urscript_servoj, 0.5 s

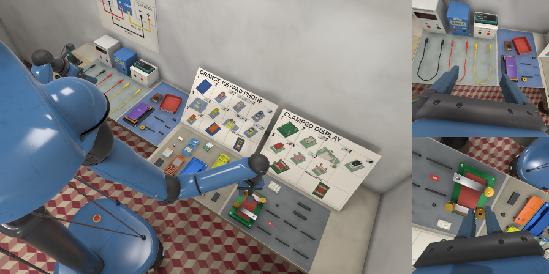R joints 45 22 88 0 -110 -77, 421 -551 903, 0 0 -100, -54 84 0, 25. L joints 29 -5 138 22 -98 154, 452 329 1029, 64 -7 -76, -11 -99 0, 94. Torso joints 713. Base. Camera -91 -599 1879, 54 27 -80, 54 -84 8
servoj([0.7789, 0.3769, 1.5401, 0.0008, -1.9203, -1.3442]) # right
rq_move(188) # right
servoj([0.5136, -0.0912, 2.4039, 0.3908, -1.7034, 2.6945]) # left
rq_move(0) # left
set_torso([0.713])
set_base([0.000, 0.000, 0.0000])

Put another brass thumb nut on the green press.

servoj([0.8891, 0.4255, 1.4517, 0.0002, -1.8763, -2.3730]) # right
rq_move(224) # right
set_base([0.000, 0.000, 0.0001])
